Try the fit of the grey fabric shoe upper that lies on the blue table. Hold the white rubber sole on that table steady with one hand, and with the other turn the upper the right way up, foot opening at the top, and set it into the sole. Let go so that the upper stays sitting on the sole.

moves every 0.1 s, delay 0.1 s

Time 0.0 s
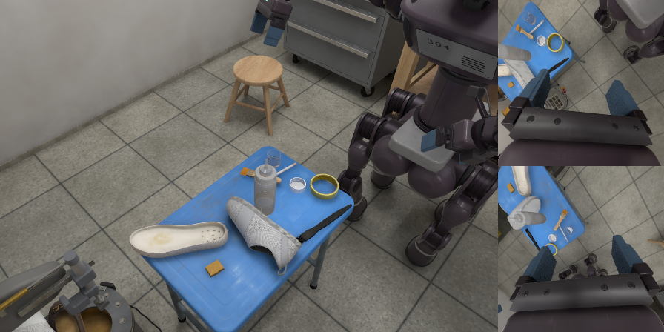C546 R508632496468592477467511594094e541581591 L608652404473583549594534495094e683568342

hold
R500506499501500499500 L500504500
R498520498503500497500e493507493 L500513500501500499500e491504498
R497537497505500495500e488515488 L500523500e487511495
R496549496507500494500e485519484 L501530498501500498500e495535486
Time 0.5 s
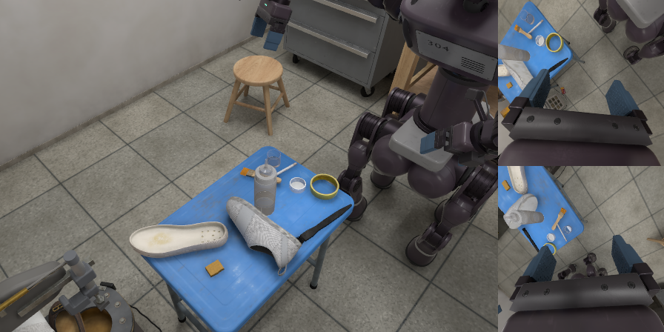C546 R508640496472594481467509594094e538583588 L609657404474582550595532495094e679570341

R497547497507500494500e485519484 L500528495499500499500e513565477
R500539500506500495500e488518487 L501528501503500498500e513575476
R500528500504500496500e494517492 L500524503504499498500e506556484
R499514500 L499513504503500498500e498524493
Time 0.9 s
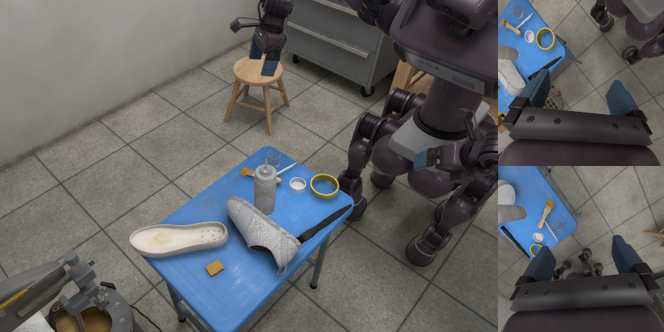C546 R507656495478597489468504595094e534589583 L609668404476582552595530496094e682590334

Le499507499
hold
hold
R500503499
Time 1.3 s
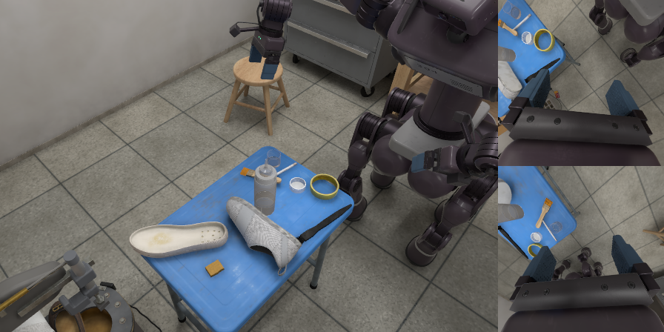C546 R507657495479597489468504595094e533591582 L608669405477582553596529496094e682597332

hold
L501499500500500501500
L500500499
L498501496499501502500
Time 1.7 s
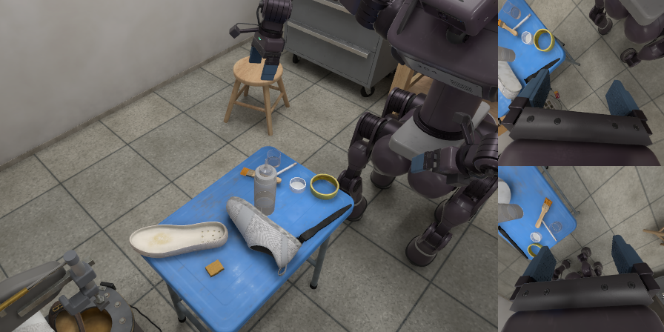C546 R507657495479597489468504595094e533591582 L609669404477581553595530496094e682597332

L496501494498501504500
L495500491497502507500e506497501
L494500488496502508500e507494501
L493500485495503510500e509496502
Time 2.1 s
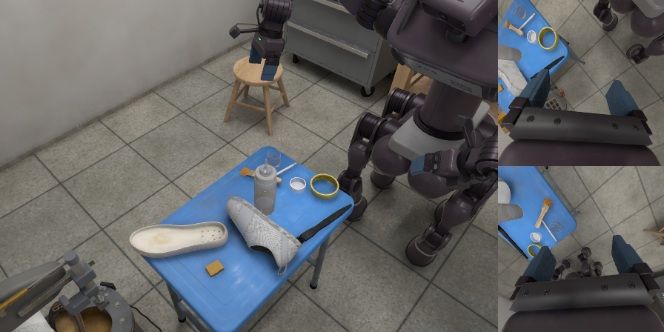C546 R507657495479597489468504595094e533591582 L607669401471581551592537493094e684596333

L491500482493504511500e511497501
R500499500 L491499480492504513500e512496502
L490499477491505515500e513497503
L490499474490506516500e516498503
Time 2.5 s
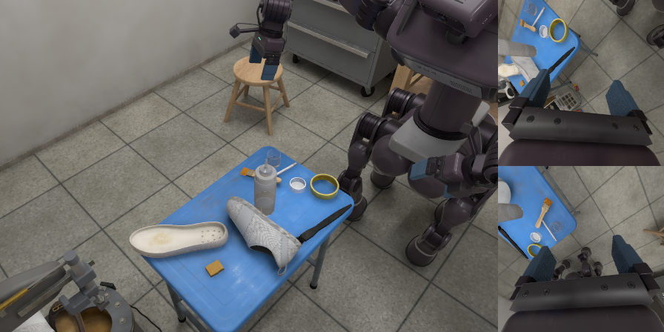C546 R507657495479597489468504595094e533592582 L603669394461580545585550485094e687595333

L490497471488507517500e517498503
L490496471486507519500e518499503
L490495468484508520500e519501504
L492494467483508520500e520503504
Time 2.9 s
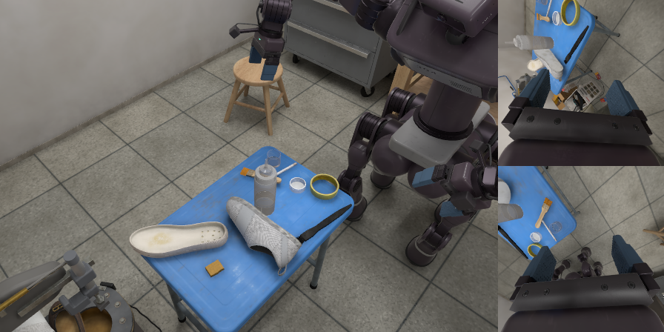C546 R507657495479597489468504595094e533591582 L599668383445575536568566467094e694594335

L493492466481509521500e521504505
L494491466479510521500e522506505
L495491465477511522500e522508505
L497490466476511522500e522510505
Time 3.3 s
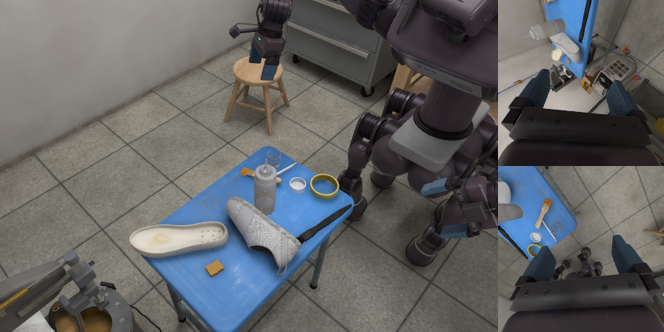C546 R507657495479597489468504595094e533591582 L596664368426563525537568437094e705597337

L499490467474511522500
L501490470472511522500
L502491472470511522500e522518505
L503492475469512522500
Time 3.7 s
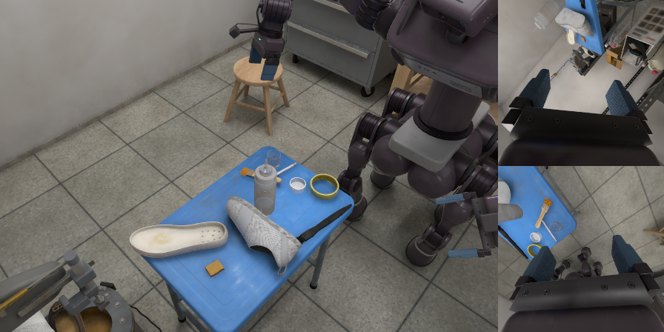C546 R507657495479597489468504595094e533591582 L595661357414547518510550414094e711600339

L503492478468512523500
L503491483468511523500e518527504
Re499499500 L503491487468511524500e515530505
L502491490469510524500e512532505
